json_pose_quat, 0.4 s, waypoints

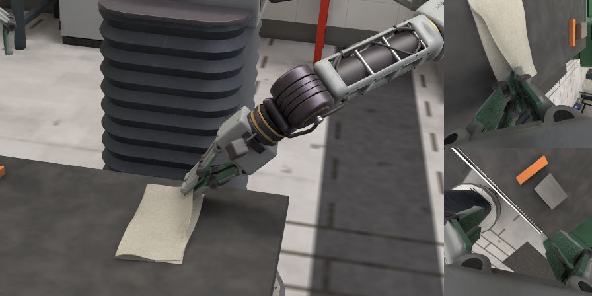R 487 -267 187, 0 0 -100, 47 -88 0, 112. L 552 137 35, 4 -67 -74, 3 -74 67, 2. Camera 1568 323 650, -87 -12 -47, -17 98 6
{"right": {"position": [0.487, -0.267, 0.187], "rotation": [0.000, -0.970, -0.243, 0.001], "gripper": 0.112}, "left": {"position": [0.552, 0.137, 0.035], "rotation": [0.362, 0.932, 0.022, 0.011], "gripper": 0.002}}

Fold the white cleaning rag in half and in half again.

{"right": {"position": [0.487, -0.268, 0.187], "rotation": [0.002, -0.972, -0.237, 0.001]}, "left": {"position": [0.552, 0.136, 0.035], "rotation": [0.361, 0.932, 0.021, 0.010], "gripper": 0.022}}
